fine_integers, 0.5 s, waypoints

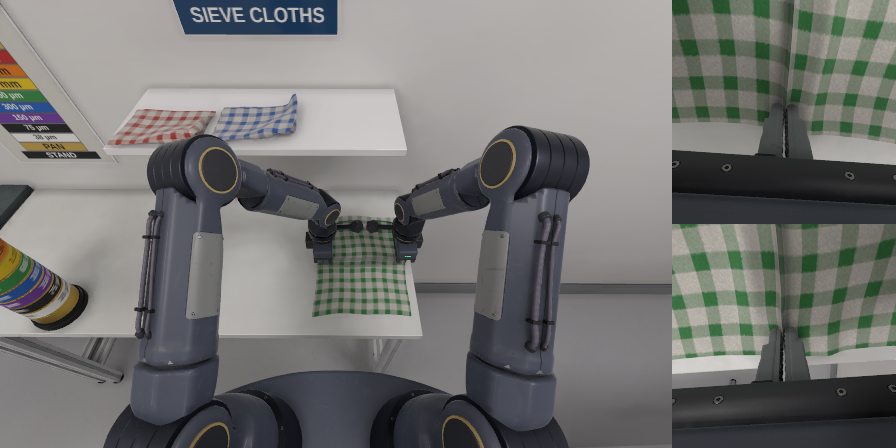R 493 -176 14, 0 0 -100, 100 0 0, 2. L 492 33 14, 0 0 -100, -100 0 0, 2. Base. Head 0 52. Camera 49 0 748, 61 0 -79, 0 -100 0
49282,-17555,1378,22154,22232,7,241,49222,3252,1376,-22265,22161,-86,240,0,0,0,9,9088

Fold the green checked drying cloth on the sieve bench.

48563,-16888,5264,21551,21598,1325,0,48478,3960,5380,-21648,21541,-1376,0,7,-17,0,-1,9086
